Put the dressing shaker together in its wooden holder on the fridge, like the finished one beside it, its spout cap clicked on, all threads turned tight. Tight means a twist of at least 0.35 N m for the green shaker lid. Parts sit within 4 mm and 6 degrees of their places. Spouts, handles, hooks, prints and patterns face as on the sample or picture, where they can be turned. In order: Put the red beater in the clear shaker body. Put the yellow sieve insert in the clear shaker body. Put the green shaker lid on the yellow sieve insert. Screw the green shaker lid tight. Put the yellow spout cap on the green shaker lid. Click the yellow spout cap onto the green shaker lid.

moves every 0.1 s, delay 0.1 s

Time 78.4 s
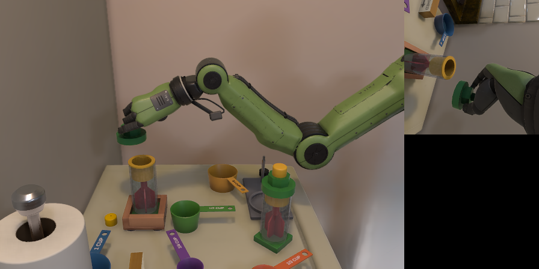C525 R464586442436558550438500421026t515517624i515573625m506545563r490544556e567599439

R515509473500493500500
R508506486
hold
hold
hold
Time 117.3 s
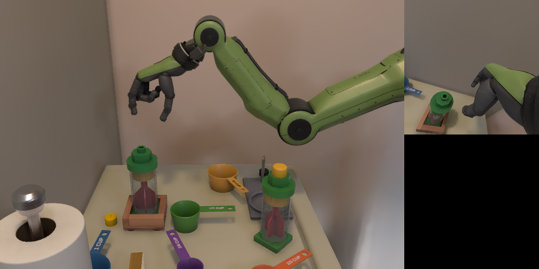C525 R474575454477597490406481529035t515513624i515581626m506544574r490540566e559588457

R532487554498519512500
R535489553498519511500
R538490551498519510500
R540491549499520510500
R542491548499520510500
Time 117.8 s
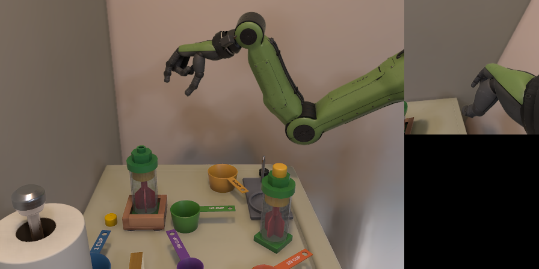C525 R491568482454589499429464560035t515513624i515581626m506544574r490540566e573596481

R543491547499520510500
R544491546499521510500
R544490545500521510500
R544487544500522510500
R542485543501522511500
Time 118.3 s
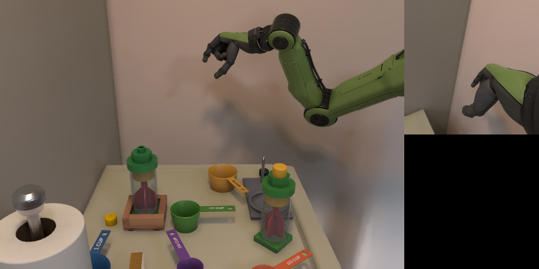C525 R513562507440578518464454581035t515513624i515581626m506544574r490540566e595590509

R539482541502522512500
R534480538502521512500
R527482528503516510500
R519486518503511508500
R510493509502506505500
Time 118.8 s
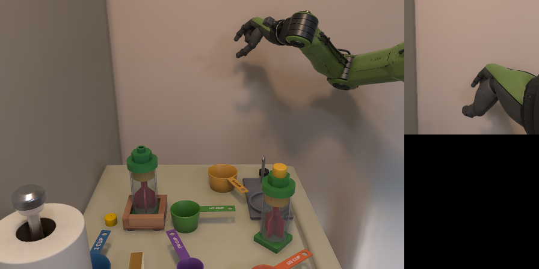C525 R530553525436565540501448585035t515513624i515581626m506544574r490540566e611572525

R503498503
R500500501
hold
hold
hold
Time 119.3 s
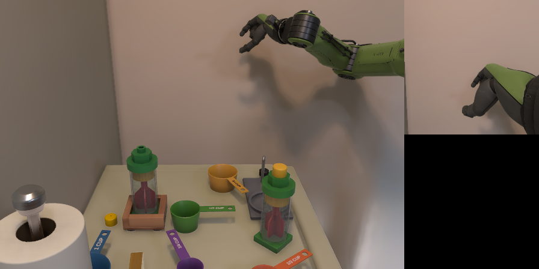C525 R533551528435562545508447584035t515513624i515581626m506544574r490540566e614567527

B500500502
B500500509
B500500519
B500500530
B500500540
R499499499 B500500549
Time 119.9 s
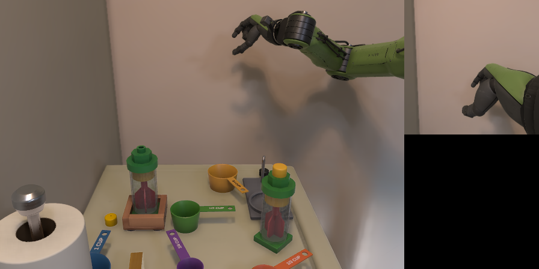C525 R523551518432562539501447585035t515513624i515581626m506544574r490540566e604567524

B500500556
R500500499 B500500563
R500500499 B500500569
B500500574
B500500578
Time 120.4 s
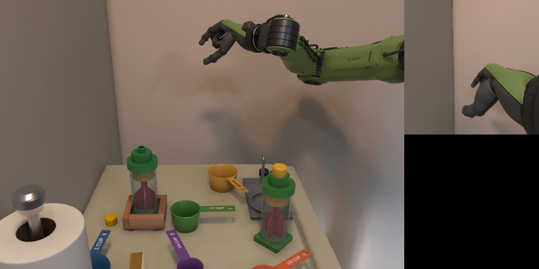C525 R502551489425562524483447583035t515513624i515581626m506544574r490540566e583567513

R500500499 B500500581
B500500582
B501500581
R500499499500500500500 B501500580
B500500578
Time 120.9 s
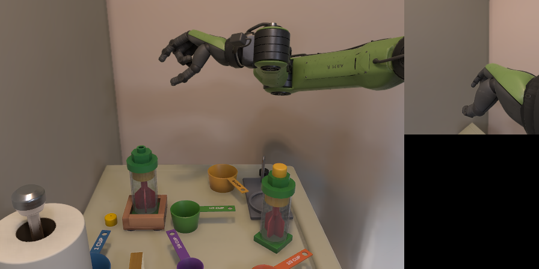C525 R483551436421562498457447573035t515513624i515581626m506544574r490540566e550568483

B500500574
R502500500 B500500569
R501500500 B500500562
B500500555
B500500547
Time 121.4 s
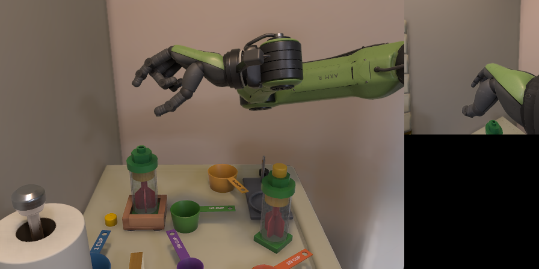C525 R480551394424562479440447560035t515513624i515581626m506544574r490540566e534568456

B500500539
B500500529
R501500501 B501500518
B500500508
R500500501
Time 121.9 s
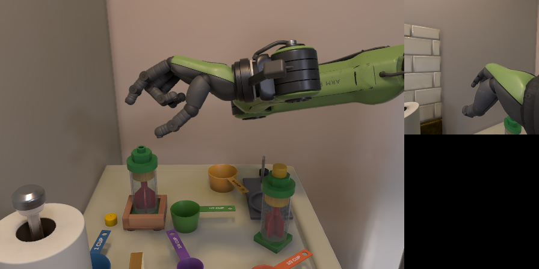C525 R482551378426562472435447554035t515513624i515581626m506544574r490540566e529567445

hold
R500499501500500500500
hold
hold
hold
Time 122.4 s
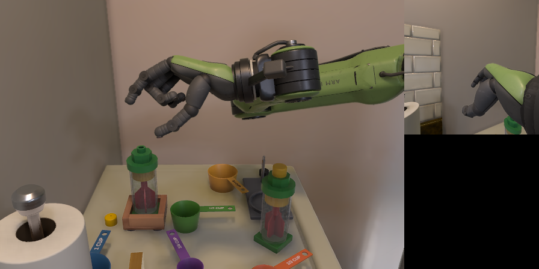C525 R482551378426562472435447554035t515513624i515581626m506544574r490540566e529567445

R490500504501503498500
R478502509501507495500
R465507515502511492500
R457514522503513489500
R455521527504515485500
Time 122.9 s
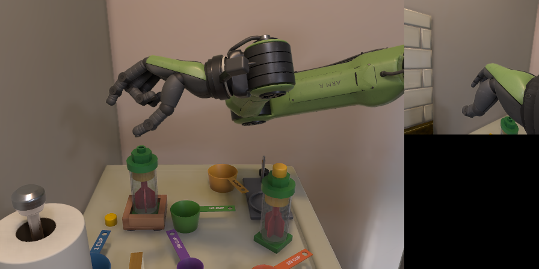C525 R468555385431571485437452562035t515513624i515581626m506544574r490540566e528570441

R458529530504515483500
R462535531504514482500
R467540532504513481500
R473545532503512480500
R478548531502511479500
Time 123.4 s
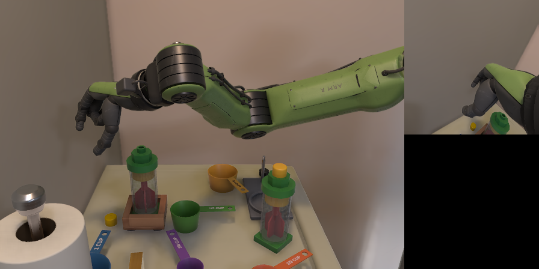C525 R450575402458591504440469574035t515513624i515581626m506544574r490540566e527574432

R484551530502510480500
R489553530502509480500
R493554530501509481500
R497554528500508482500
R500553526499507485500
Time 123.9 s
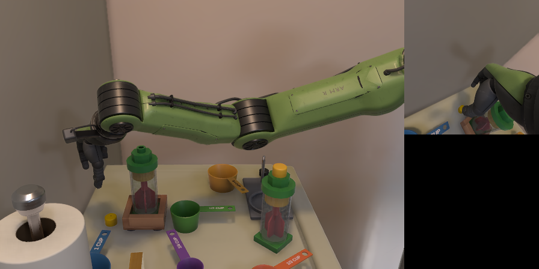C525 R446603418495599510446489583035t515513624i515581626m506544574r490540566e527575424

R502550524499506487500
R503542521499505491500
R503535517498504494500
R503529514498504496500
R503523511499503497500
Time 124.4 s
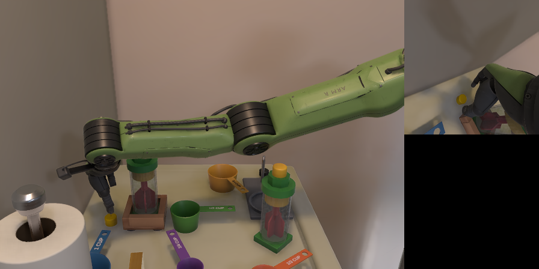C525 R447625428513599506453500588035t515513624i515581626m506544574r490540566e526575420

R502513506
R501504502500500499500
hold
R500499499500500500500
hold
hold
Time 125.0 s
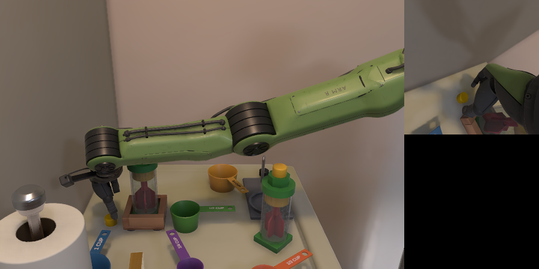C525 R448629429515599506454502589035t515513624i515581626m506544574r490540566e526575419

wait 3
R500506500500499500500t501508500i500492500
R500513499500498500500t501512500i500488500
R500517499500497500500i500488500
R500516500500497500500t500510500i500494499
R500509500t500504500i500494499
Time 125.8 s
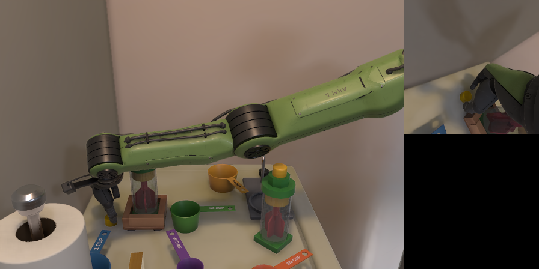C525 R448634429515599506451502587019t516523624i515570626m506544574r490540566e527577418

Ri500495500
Ri500499500
Rt500503499i500499499m500500499r500500499
Rt500504499m500500497r500500497
Rt500505499i500497499
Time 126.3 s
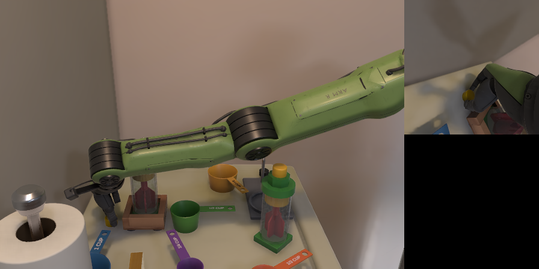C525 R448635429515599506450502587015t515526624i515568625m506544574r490540565e527577418

Rm500500497r500500497
Rt500503500m500500497r500501498
R500498500i501496500r500501498
R500489500500502500500m500500498
R500478498500503500500
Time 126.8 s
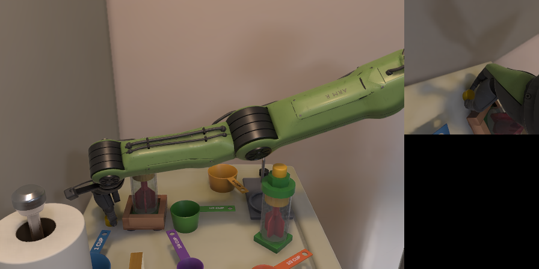C525 R448635429515599506451502587014t515527624i515567625m507544569r490541561e527577418

R500466491
R501457484500499500500
R502451477500494500500t500505499i500496499
R502449473500490500500
R503449472500486500500
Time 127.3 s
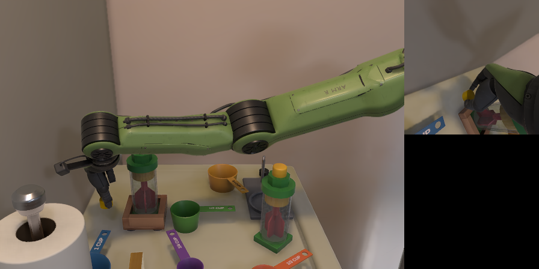C525 R448614421514599507448501585014t515527624i515567625m507544568r490541561e525573420

R503450471500482499500
R503450470500479499500
R504451470500478500500
R504453470500477500500
R505456469500476499500
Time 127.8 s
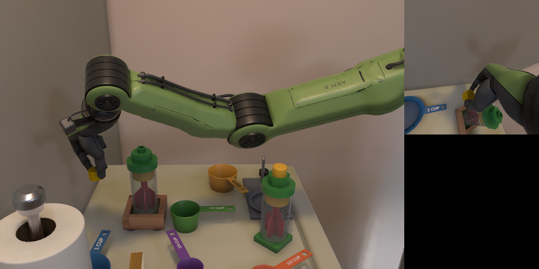C525 R450590408511599511424501565014t515527624i515567625m507544568r490541561e524570418

R507460465500476500500
R509466461500477500500
R511479456500478500500
R511491454500480500500
R509498460500484499500
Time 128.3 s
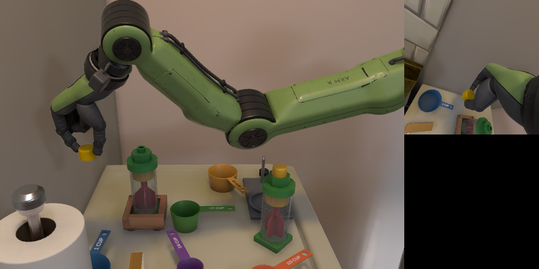C525 R454571389505599515404501527014t515527624i515567625m507544568r490541561e523567409

R505498470500488499500
R502499484499494500500
hold
R500500500500500500500
hold
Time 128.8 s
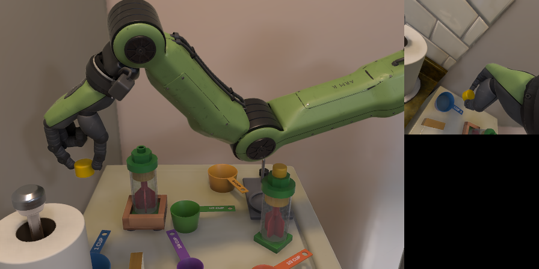C525 R456570376503599515400502509014t515527624i515567625m507544568r490541561e524568401

hold
B500500499
B500500492
B500500479
R500499501 B500500464
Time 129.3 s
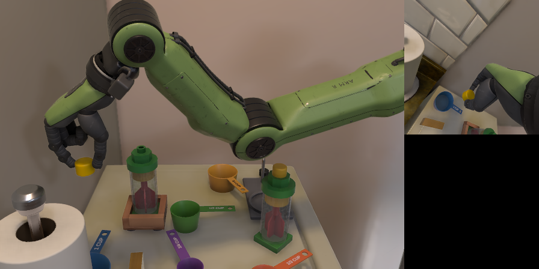C525 R456570380503599515401502511014t515527624i515567625m507544568r490541561e524568405

R500499503 B500500450
B500500440
B500500432
R500500500 B500500427
B500500426
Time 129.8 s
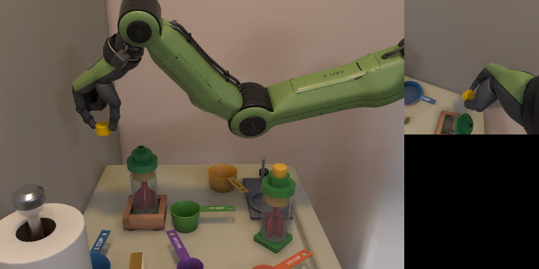C525 R455570420507599515405502531014t515527624i515567625m507544568r490541561e526568426

R500499501 B500500428
B500500433
B500500442
R501500498t501504499 B500500453
B500500466
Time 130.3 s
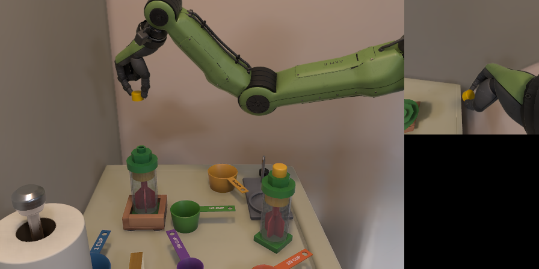C525 R465570470510599512416502554013t515527624i515567625m507544568r490541561e537568461

R500500498 B500500481
R500500498
hold
R500500498
hold
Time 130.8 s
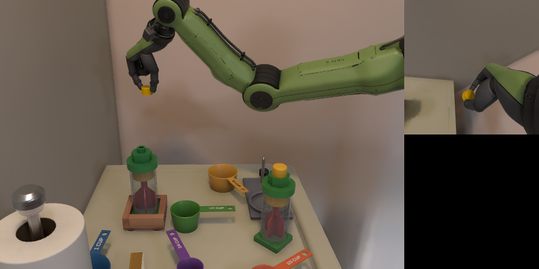C525 R467570475510599512418502557013t516527624i515567625m507544568r490541561e539568464

hold
hold
R500503489500498500500
R501507478500496500500
R501511465500492500500
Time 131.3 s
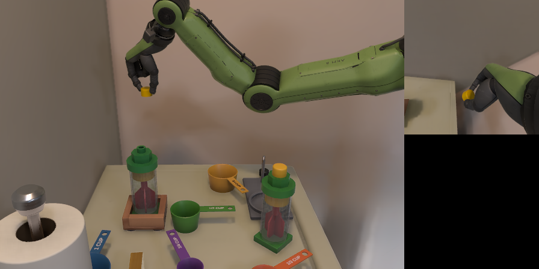C525 R467571471510599512416502554013t516527624i515567625m507544568r490541561e539570462

R501514456500489500500
R501516449500486500500
R502517447500485500500
R502517448500484500500
R502516452500485500500
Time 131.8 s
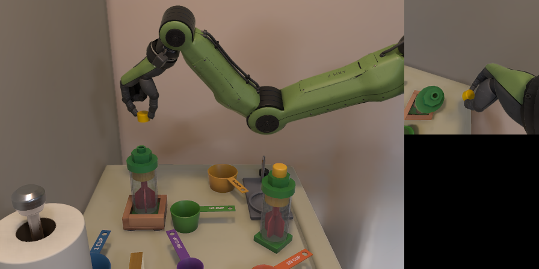C525 R468579448507599514406501535013t516527624i515567625m507544568r490541561e539578453

R501513462500487500500
R501509472500491500500
R500505485499495499500
R500502494
hold
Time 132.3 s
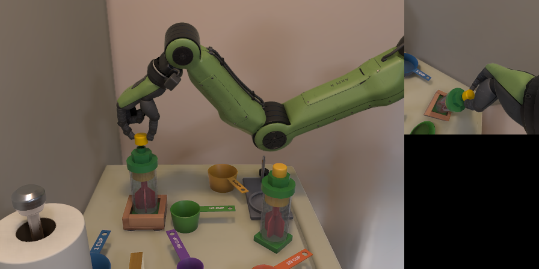C525 R469584433505599515402502518013t516527624i515567625m507544568r490541561e541584444

hold
R499502499
R499506499
R499508500
R500508500
R500508500500500500500
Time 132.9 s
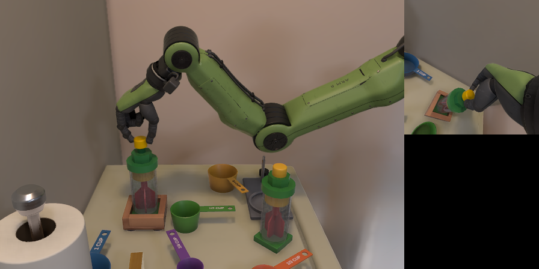C525 R468587433505599515402502518013t516527624i515567625m507544568r490541561e542586444

R500507500
R500505500
hold
hold
hold
